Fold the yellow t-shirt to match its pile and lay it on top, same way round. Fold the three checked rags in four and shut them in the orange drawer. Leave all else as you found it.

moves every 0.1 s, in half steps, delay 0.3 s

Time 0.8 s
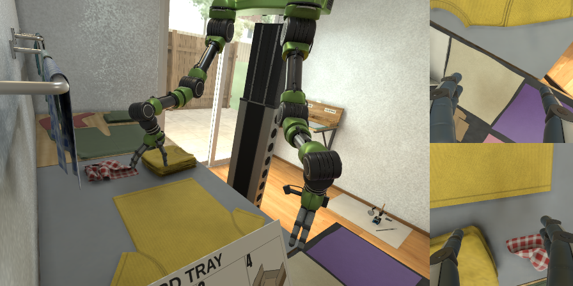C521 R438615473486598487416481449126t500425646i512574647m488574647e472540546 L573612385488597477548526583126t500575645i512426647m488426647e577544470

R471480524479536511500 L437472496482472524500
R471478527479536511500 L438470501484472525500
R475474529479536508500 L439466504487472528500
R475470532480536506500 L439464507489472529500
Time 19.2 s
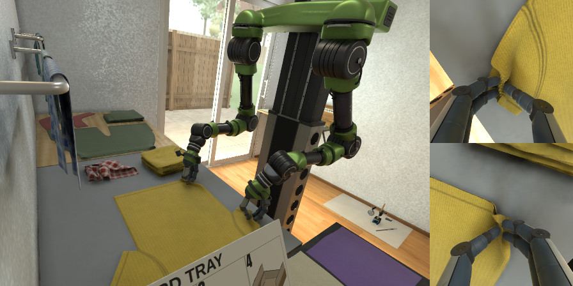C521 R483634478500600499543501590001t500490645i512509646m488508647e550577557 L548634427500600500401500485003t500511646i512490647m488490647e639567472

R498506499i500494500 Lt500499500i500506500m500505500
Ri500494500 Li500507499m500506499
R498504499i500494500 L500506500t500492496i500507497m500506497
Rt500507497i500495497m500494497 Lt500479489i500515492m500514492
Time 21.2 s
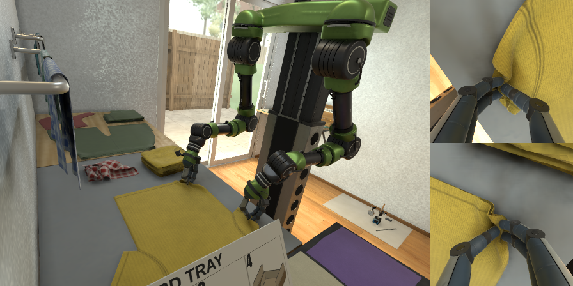C521 R482634478500600499543501590000t500489645i512504646m488505646e549578557 L547634427500600500401500485000t500507645i512495647m488497646e639568471

R495486497505502492500 L486454491505498492500
R493486496505502492500 L484456488505500492500
R493486496506500494500i500476486 L479456484505500492500
R493488496507500493500 L478458482505500492500
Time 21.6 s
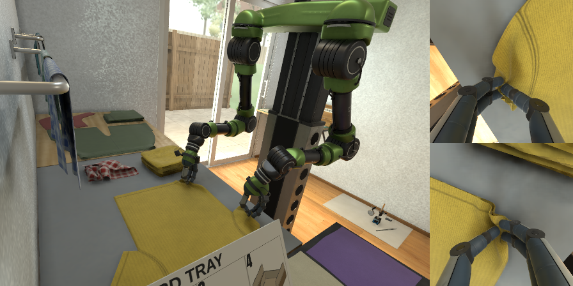C521 R482633478503600503543496590000t500489645i512504646m488505646e547579554 L546628426503600503401504485000t500507645i512495647m488497646e636570470

R492488495507500493500 L475458480504498493500
R491488492505500492500 L473460479504498493500
R491488492504500493500 L469464478505498492500
R489488491504500493500 L466466476505500492500
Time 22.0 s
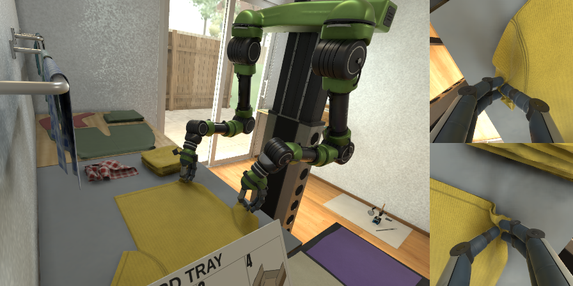C521 R481631477508600506543491590000t500489645i512504646m488505646e544580551 L543620423508600506402509485000t500507645i512495647m488497646e628574466

R488488493507502493500 L465468473505500492500
R486488491507502493500 L463470472505500492500
R488490493507502493500 L461472471505498492500
R488490490504500493500t500529482 L458476469504498493500
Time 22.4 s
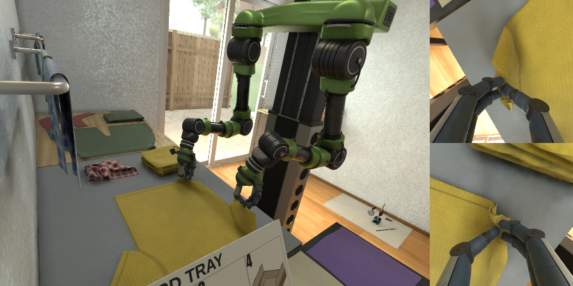C521 R479629476512599509543487589000t500489645i512504646m488505646e540581547 L538614420512599508402514484000t500507645i512495647m488497646e618578460

R488492490504500493500 L458478469504498493500
R488492490504500493500 L456482468504500493500
R486492491507500493500 L456484468506500494500
R486492491506500494500 L458488469506498494500
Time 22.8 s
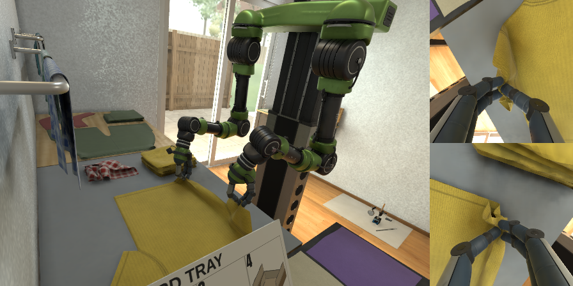C521 R477627474516598512543482588000t500491644i512503646m488504646e536582542 L531610415517598511403519484000t500507645i512495647m488497646e606582453

R492496495 L472492477
L486496489
hold
hold
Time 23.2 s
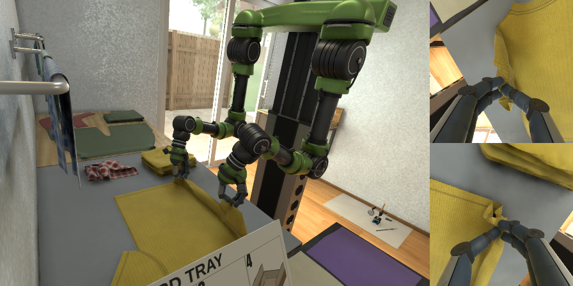C521 R475626472520597516542477588000t500491644i512503646m488504646e532583538 L524608409520597515404523484000t500507645i512495647m488497646e595583447

R502498501
hold
hold
hold
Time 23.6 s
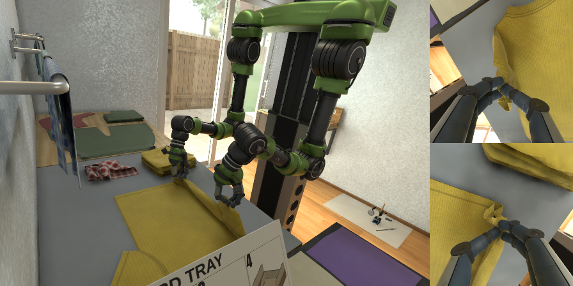C521 R475626472520597516542477588000t500491644i512503646m488504646e532583538 L522607408521597515404523483000t500507645i512495647m488497646e594583446

hold
hold
R498496496501502498500 L488496490501500498500
R493494493502502497500 L472496477502500497500
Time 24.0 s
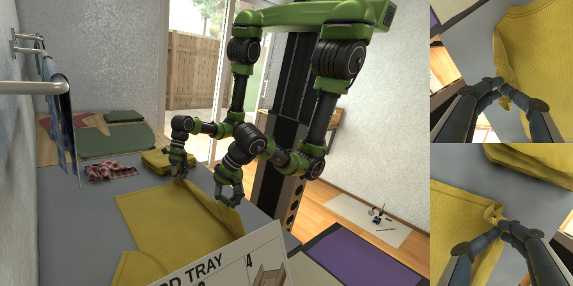C521 R474626472520597516542477588000t500491644i512503646m488505646e532583538 L522608408521597515404523483000t500507645i512495647m488497646e594583446

R488494490503502495500 L458498469503500495500
R486496489503500495500 L456502468503500495500
R488498490503500495500 L456506468503500495500
R489498491503500495500 L460508470503498495500
R491500492503500495500 L461512471
